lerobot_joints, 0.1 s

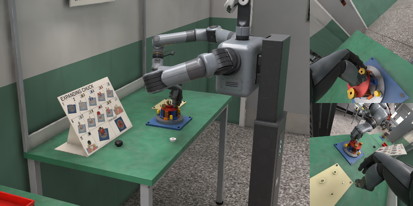R joints 81 58 -83 66 137 -81 -94, 610 -239 172, 0 0 -100, -35 94 0, 28, tips 17 25 123, 26 69 125, 6 70 124, -13 40 66. L joints 59 53 -74 127 73 -48 -8, 406 -40 112, 0 0 -100, 2 100 0, 16, tips 18 -31 123, 25 -64 124, 6 -63 125, -13 -41 57. Torso joints 696. Base. Camera -497 1934 813, 44 -84 -31, -89 -46 0
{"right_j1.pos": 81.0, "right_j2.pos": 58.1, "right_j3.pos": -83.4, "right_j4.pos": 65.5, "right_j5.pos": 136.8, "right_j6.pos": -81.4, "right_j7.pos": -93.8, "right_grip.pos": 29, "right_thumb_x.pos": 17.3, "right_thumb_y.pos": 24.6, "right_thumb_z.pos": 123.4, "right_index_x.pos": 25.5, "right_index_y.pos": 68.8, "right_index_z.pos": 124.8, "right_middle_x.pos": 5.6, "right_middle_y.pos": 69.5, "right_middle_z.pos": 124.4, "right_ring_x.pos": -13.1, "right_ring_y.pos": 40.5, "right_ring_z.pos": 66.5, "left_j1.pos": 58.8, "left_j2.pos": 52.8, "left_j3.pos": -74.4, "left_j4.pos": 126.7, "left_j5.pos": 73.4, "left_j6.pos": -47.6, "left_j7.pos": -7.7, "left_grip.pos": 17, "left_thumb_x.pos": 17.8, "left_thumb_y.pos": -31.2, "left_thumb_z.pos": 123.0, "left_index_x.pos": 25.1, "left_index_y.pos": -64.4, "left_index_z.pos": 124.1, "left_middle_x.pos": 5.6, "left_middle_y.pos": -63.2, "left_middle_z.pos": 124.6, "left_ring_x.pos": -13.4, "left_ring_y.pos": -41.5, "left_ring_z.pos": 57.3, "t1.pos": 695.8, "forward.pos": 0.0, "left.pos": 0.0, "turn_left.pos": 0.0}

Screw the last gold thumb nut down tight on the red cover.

{"right_j1.pos": 81.0, "right_j2.pos": 58.2, "right_j3.pos": -83.4, "right_j4.pos": 65.7, "right_j5.pos": 136.8, "right_j6.pos": -81.3, "right_j7.pos": -93.7, "right_grip.pos": 29, "right_thumb_x.pos": 17.6, "right_thumb_y.pos": 24.8, "right_thumb_z.pos": 123.2, "right_index_x.pos": 26.0, "right_index_y.pos": 69.4, "right_index_z.pos": 124.8, "right_middle_x.pos": 5.6, "right_middle_y.pos": 70.0, "right_middle_z.pos": 124.9, "right_ring_x.pos": -13.3, "right_ring_y.pos": 40.5, "right_ring_z.pos": 66.6, "left_j1.pos": 58.8, "left_j2.pos": 52.8, "left_j3.pos": -74.3, "left_j4.pos": 126.9, "left_j5.pos": 73.4, "left_j6.pos": -47.7, "left_j7.pos": -7.6, "left_grip.pos": 9, "left_thumb_x.pos": 17.7, "left_thumb_y.pos": -30.5, "left_thumb_z.pos": 122.8, "left_index_x.pos": 25.1, "left_index_y.pos": -64.4, "left_index_z.pos": 125.1, "left_middle_x.pos": 5.6, "left_middle_y.pos": -63.1, "left_middle_z.pos": 125.5, "left_ring_x.pos": -13.5, "left_ring_y.pos": -41.3, "left_ring_z.pos": 56.7, "t1.pos": 695.9, "forward.pos": -0.1, "left.pos": 0.0, "turn_left.pos": 0.0}
